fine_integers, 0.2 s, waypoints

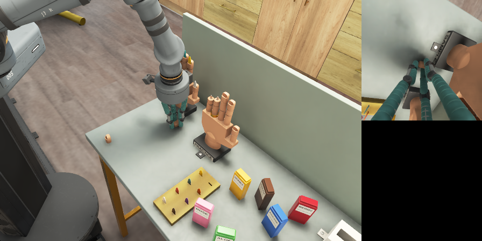R 563 116 19, 8 9 -99, -35 94 6, 20. Base. Camera 625 -529 682, -5 70 -71, 99 11 4
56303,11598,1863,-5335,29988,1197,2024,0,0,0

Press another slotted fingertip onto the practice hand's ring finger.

56343,11568,2863,-5399,29949,1151,1263,0,0,-2
